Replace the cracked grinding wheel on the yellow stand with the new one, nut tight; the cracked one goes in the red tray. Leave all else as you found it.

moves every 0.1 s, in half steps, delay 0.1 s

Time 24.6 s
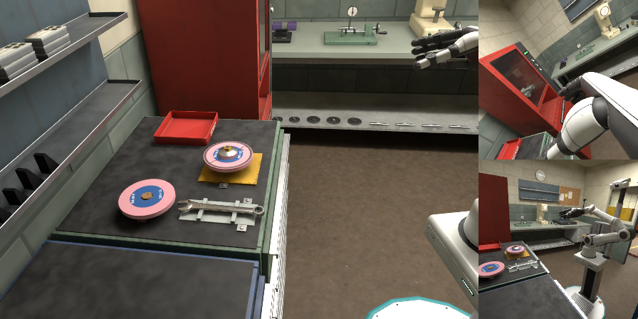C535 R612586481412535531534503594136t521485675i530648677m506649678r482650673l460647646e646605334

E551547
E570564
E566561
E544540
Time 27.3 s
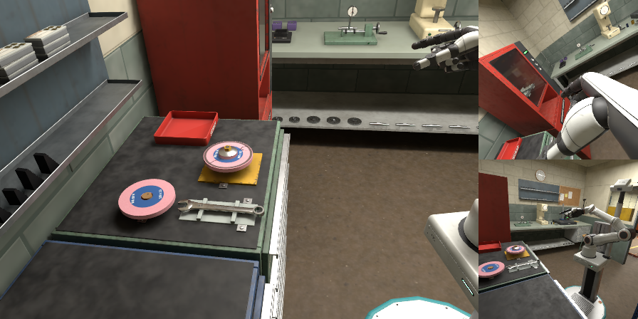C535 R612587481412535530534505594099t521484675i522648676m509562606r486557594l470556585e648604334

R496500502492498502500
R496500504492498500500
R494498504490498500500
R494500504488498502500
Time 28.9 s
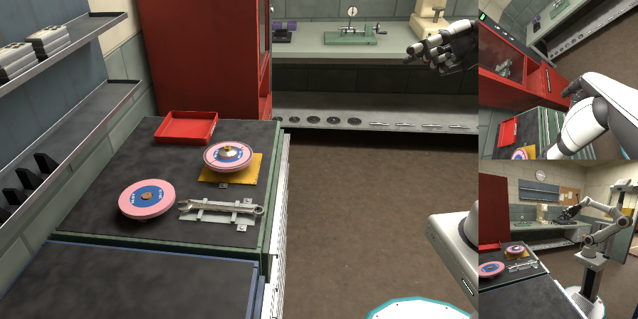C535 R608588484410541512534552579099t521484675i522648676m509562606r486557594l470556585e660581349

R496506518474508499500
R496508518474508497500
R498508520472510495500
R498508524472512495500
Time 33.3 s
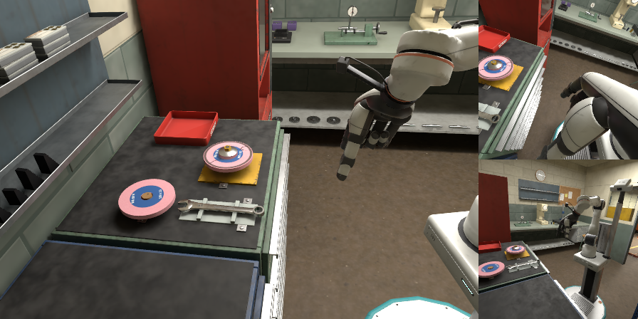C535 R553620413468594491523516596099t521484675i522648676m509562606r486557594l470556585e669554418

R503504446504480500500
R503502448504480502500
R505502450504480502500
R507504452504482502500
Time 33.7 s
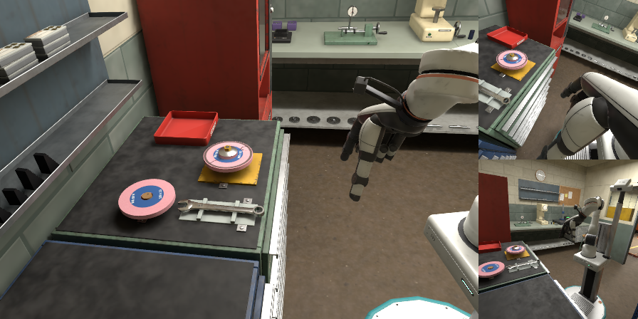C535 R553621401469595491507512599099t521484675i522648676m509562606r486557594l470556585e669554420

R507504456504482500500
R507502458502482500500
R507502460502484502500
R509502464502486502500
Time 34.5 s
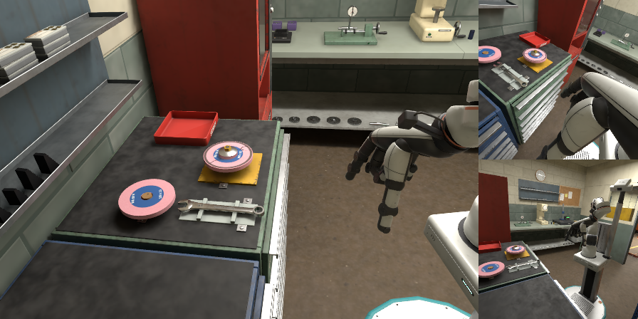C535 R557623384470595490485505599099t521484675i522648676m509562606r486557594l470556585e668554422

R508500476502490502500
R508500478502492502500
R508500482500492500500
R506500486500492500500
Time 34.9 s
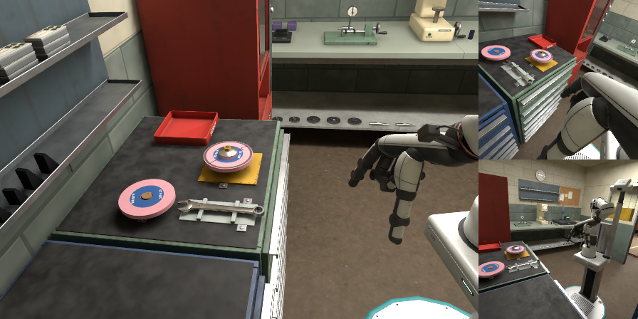C535 R559623378470595490478503598099t521484675i522648676m509562606r486557594l470556585e667554423

R504500490
R504500492500496500500
R504500494500496500500
R502500496
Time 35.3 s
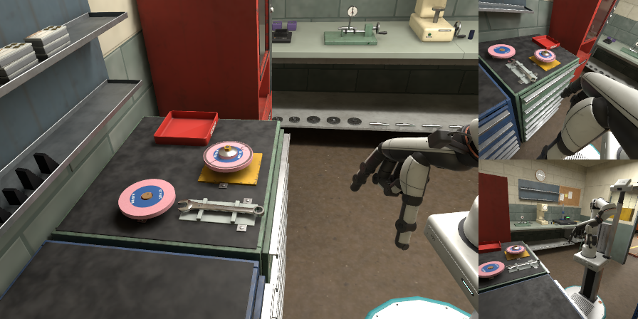C535 R559623376470595490475503597099t521484675i522648676m509562606r486557594l470556585e667554423

R500500498500498500500
hold
R502498502
hold
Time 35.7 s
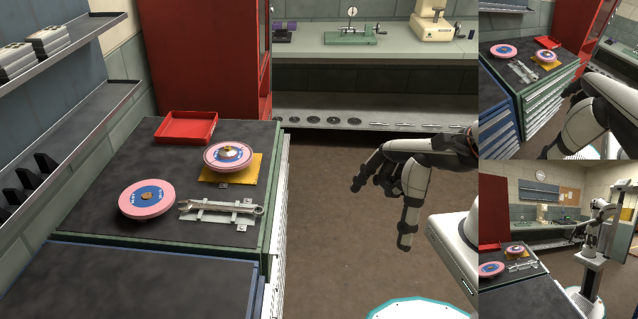C535 R560623376470595489474503597099t521484675i522648676m509562606r486557594l470556585e667554423

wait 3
R500500504
hold
R500498504
hold
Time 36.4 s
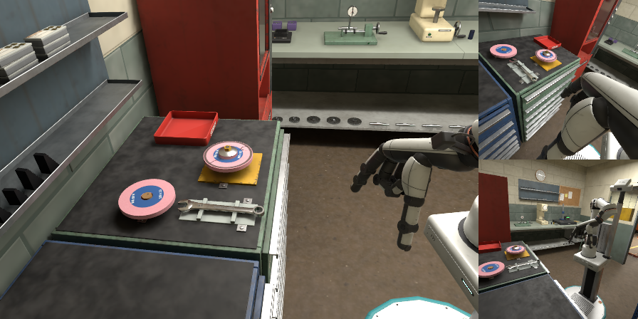C535 R560623376470595489474503597099t521484675i522648676m509562606r486557594l470556585e667554424

hold
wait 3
B502499499
B508494494
R498500502 B518486488
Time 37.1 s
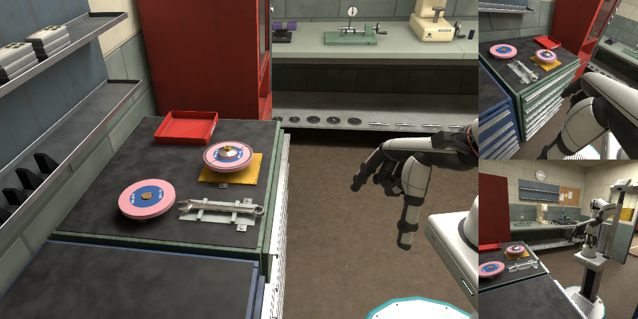C535 R559623376470595490474502597099t521484675i522648676m509562606r486557594l470556585e666554424

B528478482
B536473477
B543467471
B546464469
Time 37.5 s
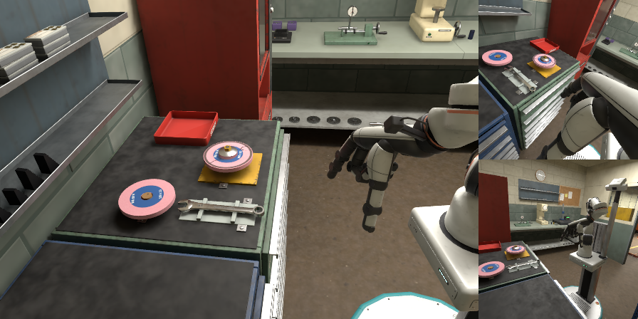C535 R543623393469595492480502598099t521484675i522648676m509562606r486557594l470556585e651554435

B549460466
B549461466
B547463468
B543466471
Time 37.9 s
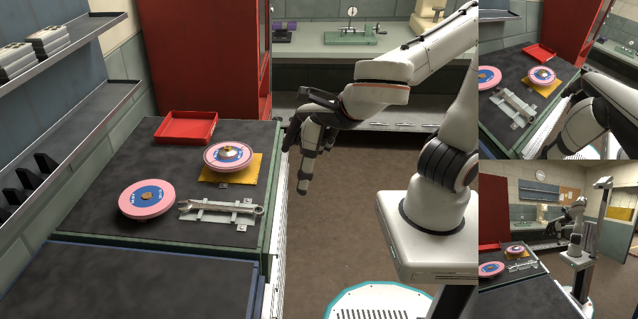C535 R518623422469595494491503600099t521484675i522648676m509562606r486557594l470556585e630554453

B538470474
B531477479
B523483485
B512491492
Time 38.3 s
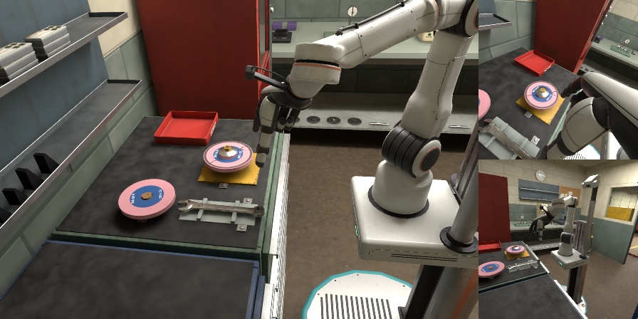C535 R503623444469595496498503600099t521484675i522648676m509562606r486557594l470556585e618554465

hold
hold
hold
hold
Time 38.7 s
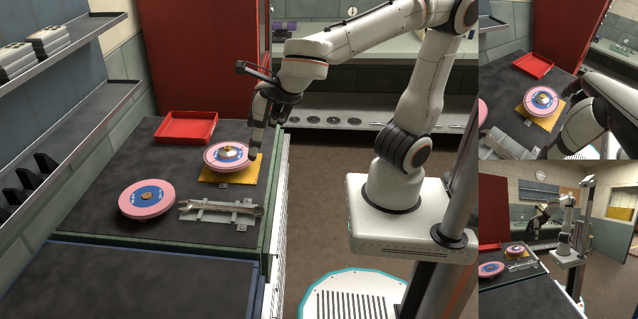C535 R502623446468595497499503600099t521484675i522648676m509562606r486557594l470556585e618554466

hold
hold
hold
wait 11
R491508513493522498500t500502500i500493502
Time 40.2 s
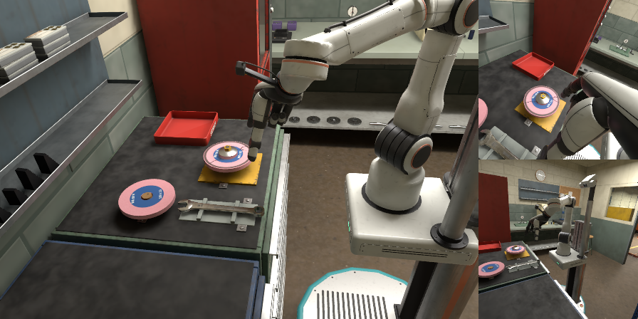C535 R501623446468595497499503600099t521484675i522648676m509562606r486557594l470556585e618554466

R484516523487544497500t500507501i500486502
R478520527484552496500t500512501i500482501
R480520526484550496500t500515501i500487500
R481520528486552495500t500513500i500488500
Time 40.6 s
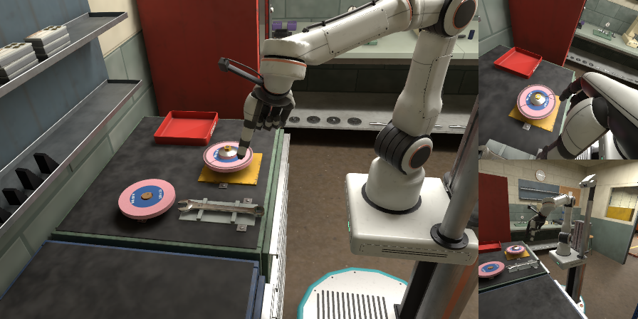C535 R498626451469595498530512595080t522495676i522631678m509562606r486557594l470556585e606553459

R481518528487550497500t500512500i500487500
R478518527487550497500t500512500i500487500
R480518526487550497500t500512500i500488492
R481520528485552498500t500511500i500488485
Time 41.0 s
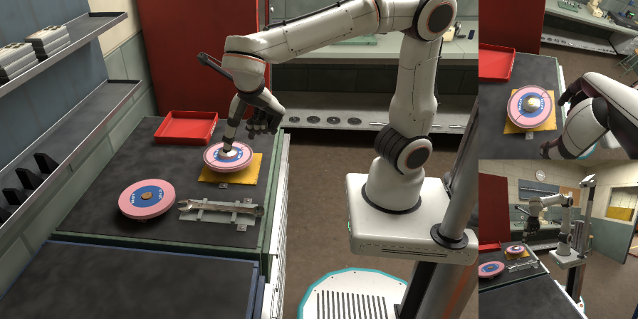C535 R493631457471596500564519574056t522511677i522615677m509562606r486557594l470556585e592554456

R481520528487550497500t500509496i502488481
R481520528486550495500t500509489i502490487
R481520528486550495500t501510482i501497494
R481520528486550495500t500506487i500498499
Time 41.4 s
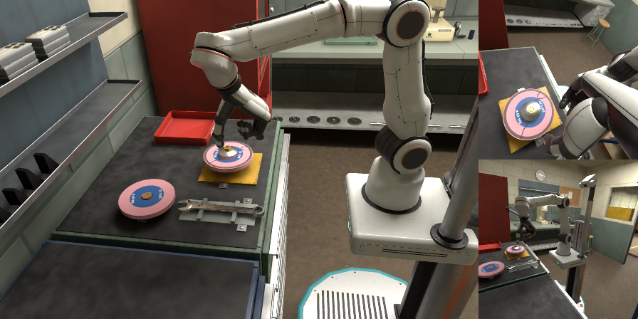C535 R489636462474597501588523541034t522525669i524598657m509562606r486557594l470556585e579557457

R480522526488550493500t501508489i500497500
R480522526488550493500t501504495
R480522526490550492500
R481522528490550492500t500501499
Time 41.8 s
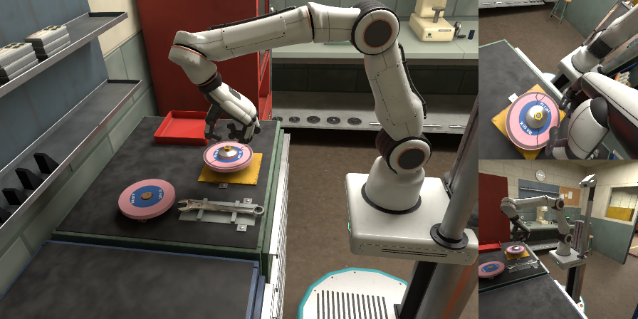C535 R484641468481598502598519501024t523534655i524596657m509562606r486557594l470556585e566562461

R482522526492546492500t500502500
R490512517495526495500t500503500
R500504506498508499500i500498499m500500499
Rt501504499i501496499m500500496r500501496l500500497
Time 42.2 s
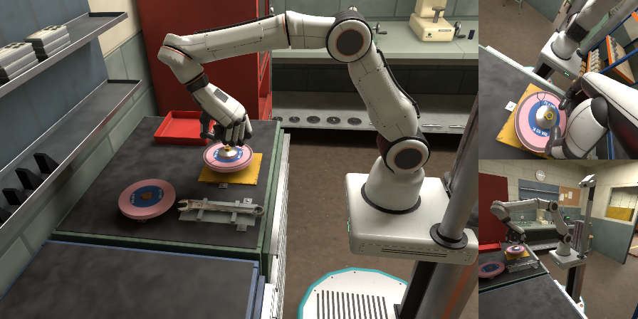C535 R481645473487599501596512473021t523536655i524595656m509562606r486557594l470556585e559566464

Rt501502500i500501500m500501500r500501500l500499500
R502498499501500502500i500502501m500500502r500500501l500500501
hold
R502500501499510498500
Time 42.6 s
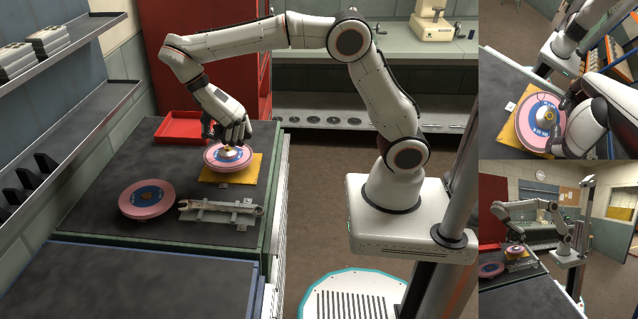C535 R481645472487599501595513473019t524538655i524596657m509562605r486557594l470555585e560566464

R502504506496526493500
R502508508493536489500
R502508508495540489500
R504510505495540489500
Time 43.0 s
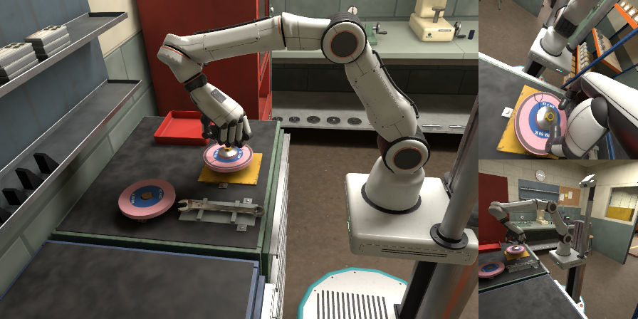C535 R482646473493600501588507454019t524538655i524596657m509562606r486557594l469556585e556569468

R504514505495538491500
R504518505498528492500
R503520503
R502522501
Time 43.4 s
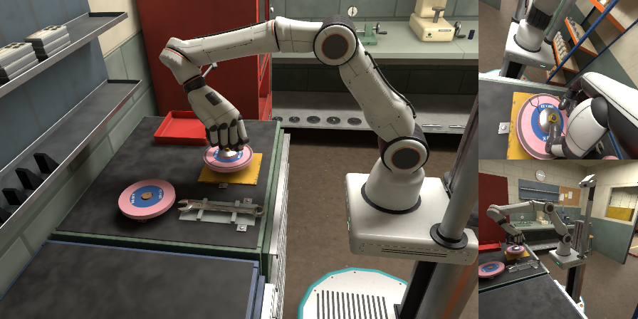C535 R482650474501600500575499433019t524538655i524596657m509562606r486557594l469556585e554571470

R502522499
R502516501
R502512501
hold
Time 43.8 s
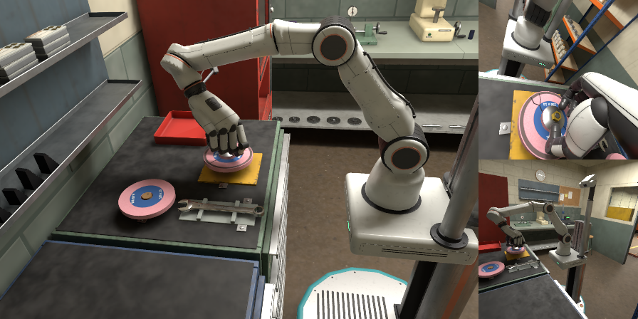C535 R482653474500600500575500433020t524538654i524596656m509562606r486557594l469556585e554571471

Rt499500501
Ri499499501
R502506501500500500500t500505501i500496501
R502498501500504500500
R502494499i500495500
Ri501495500
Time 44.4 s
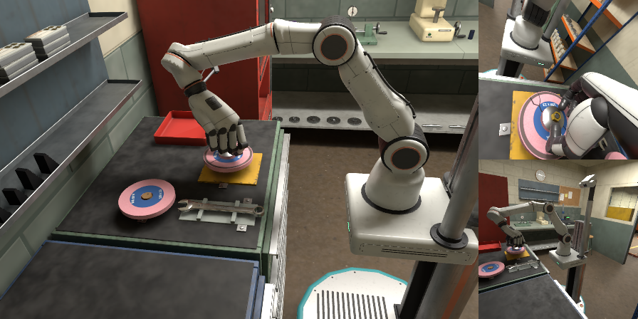C535 R482652474501600500573500432014t524541655i524593657m509562606r486557594l469556585e554570471

Rt500502500i501495500
R502498501501498502500i501495500
R503498503501496502500t500502500i500495500
Rt500503500i500495500
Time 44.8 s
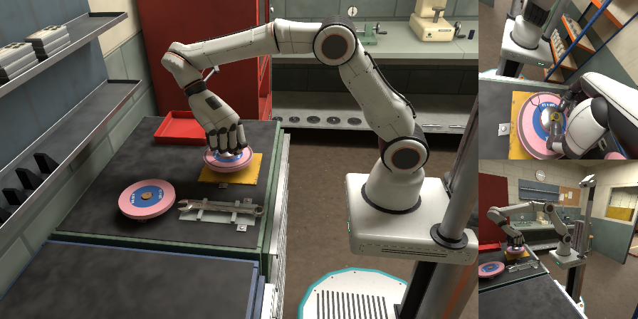C535 R482652474500600500574500433010t524544655i525588657m509562606r486557594l469556585e554570470

R502500501500498500500t500504500i500495500
Rt500504500i501494500
R502502501500498500500t500498500i501494500
R502500501500496500500t500499499i500499499
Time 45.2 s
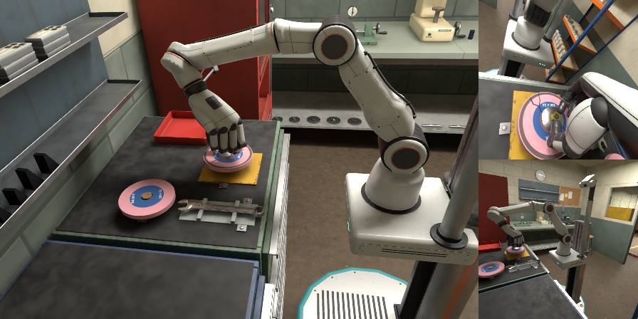C535 R482652474500600500575500434005t524546655i526583657m509561606r486557594l469556585e554570470

Rt500503498i500498498m500500498r500500498l501500498
Rt501507498i501495497m500499495r500500496l501500496
Rt501507498i501493497r500500496
Rm500500495r500500496l501501496
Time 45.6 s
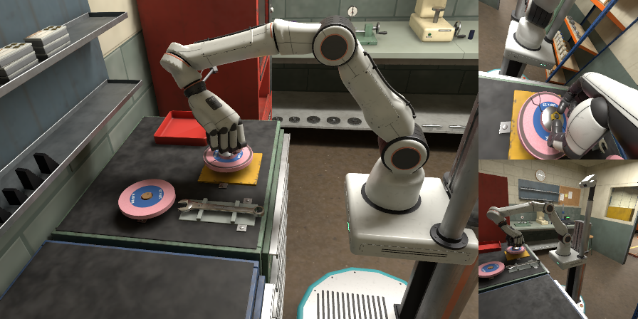C535 R482652474500600500576500435003t525548654i526583656m509561601r486557590l470556581e554570470

Rt500506498i501492497m500500495r500500496l501501496
R504500501500480500500m500500495r500500496
R504500501500446500500m500500496r500501496l500501497
R504500499500422500500m500500496r500501496l500501497
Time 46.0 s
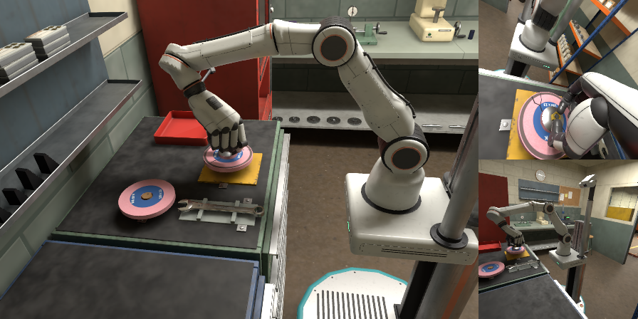C535 R482652474500600500587500450002t524548654i526582656m509561595r486557585l470557577e553571468

R504500499502408499500t501506498m500500496r499501496l500501497
R502500501502402499500m500501496r499501497l500501497
R502500501504400499500
R502502501504398499500m500502498r500502498l500501498
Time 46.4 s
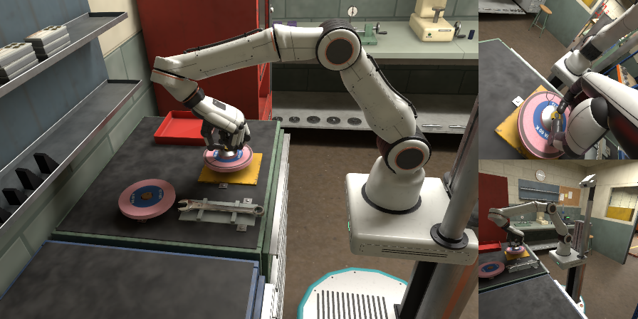C535 R483652474499600499598501520002t525549654i525584657m509562591r486558581l469559573e555569460

R501502504504396499500
R499500504504396499500
R497500505504396499500m500501499r499502499
R497500503504406499500
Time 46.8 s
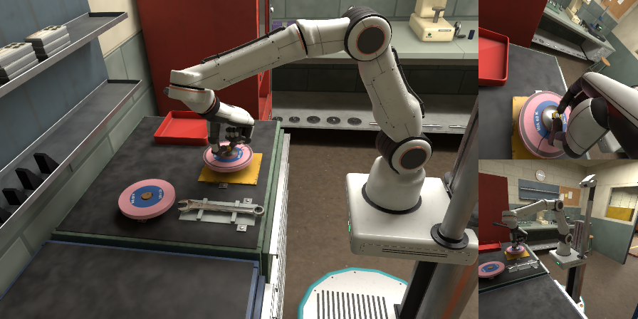C535 R484652474500600499556501583003t524550654i525584657m509564589r486560580l469559572e570561455

R496500499502444499500
hold
hold
hold
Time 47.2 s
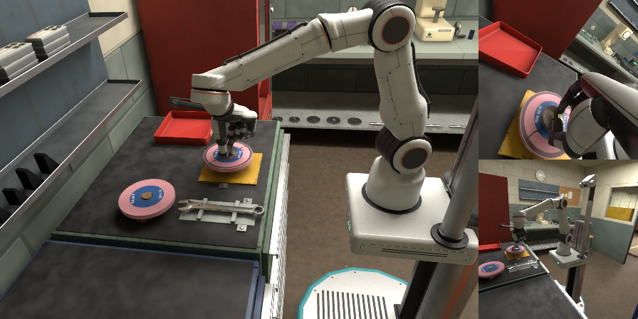C535 R484652475500600500534500594003t524550653i525585657m509564589r485561579l469559572e577558455

R495502497500498500500t501502499i501493497
R495500497500496500500t500501500i500498499
Rt500499500i500501500
R499500496500500500500t500498500
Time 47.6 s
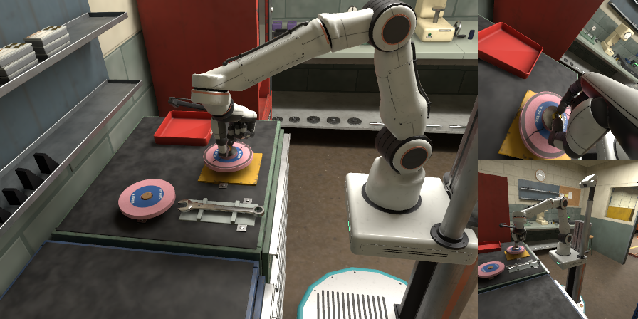C535 R484651475500600500533500595004t524550653i525587658m509564589r485561579l469559572e577558455

R517502493t500497500i500501500
R530502488t500497500
R511500478t500496501i499504500m500499503r500499502l500499502
R477500475i499505500m500498509r500498506l501498505
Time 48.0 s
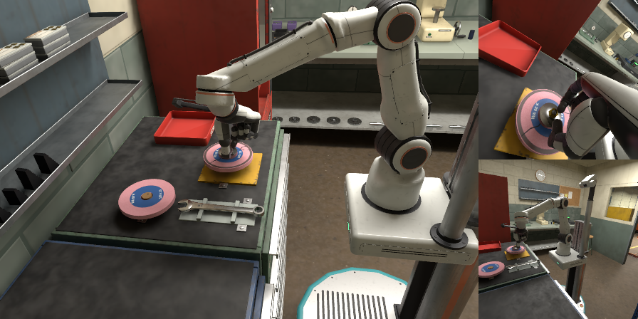C535 R487651472499600500533500594008t523546654i525588657m509564589r485561580l469559573e579557455

R460500497t501497501i500503499m500497511r500498504l502496506
R458500522m500499510r500498508l501498507
R473502538i502491497m500500507r500500505
R505502540500500500500i501492498r500500505l500500505
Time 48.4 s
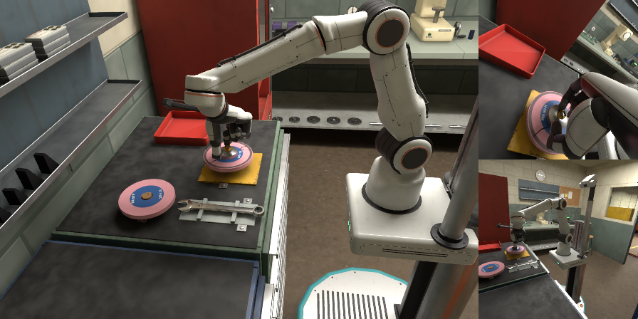C535 R480652475500600500533500594012t524543655i525592656m509561602r486558589l469556581e573559455

R535498528i500497500m499500503r500500503
R548498508i500500501r500500503l501500502
R540498481r500499502l501500501
R525500464t497505498r500499502
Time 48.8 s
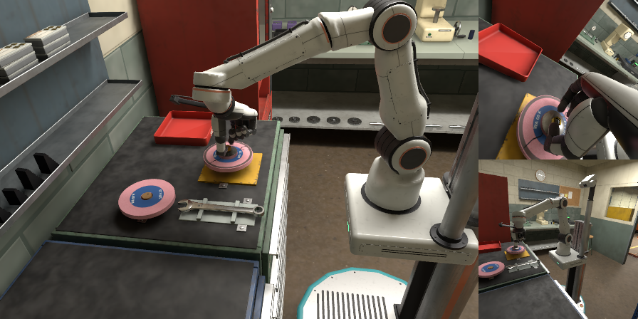C535 R487652476500600500533500594014t525540655i525590657m508561605r486558592l470556584e580557456

R496498462t498504499l500500501
R471498471t500501500
R460500497
R458500522
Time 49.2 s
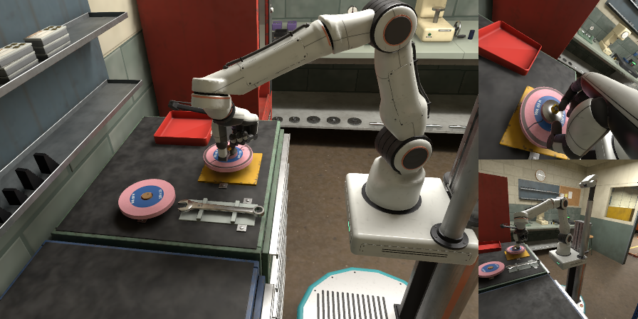C535 R484651471500600501535499594014t524544655i523598659m508561605r486557594l469555585e576558454

R473502538i501491497
R503502543i501491497
R533498528i500497499
R547496506i500499500
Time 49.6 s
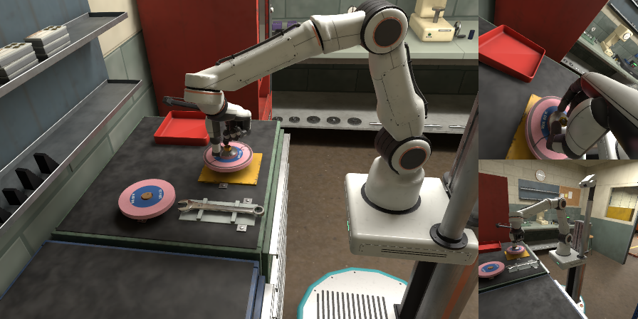C535 R482652478500600500533500594011t526543655i525589656m508561605r486557594l469556585e576558456

R542498480i500501501
R527500463t496505498i500501500
R496498462
R469498471
